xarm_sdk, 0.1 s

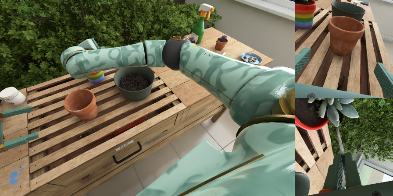R 676 -182 167, 70 -58 -41, 58 13 80, 7. L 546 157 101, 0 -96 -29, -100 0 -1, 110. Camera 155 -43 499, 50 -35 -79, -58 -82 0
right.set_servo_cartesian([676.1, -181.6, 167.2, 117.2, 25.3, 63.1])
right.set_gripper_position(54)
left.set_servo_cartesian([546.1, 157.2, 100.9, -177.8, -73.2, -92.2])
left.set_gripper_position(850)

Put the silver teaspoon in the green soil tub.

right.set_servo_cartesian([672.5, -183.7, 165.6, 123.4, 18.6, 60.0])
right.set_gripper_position(0)
left.set_servo_cartesian([546.1, 157.3, 100.9, -177.9, -73.2, -92.1])
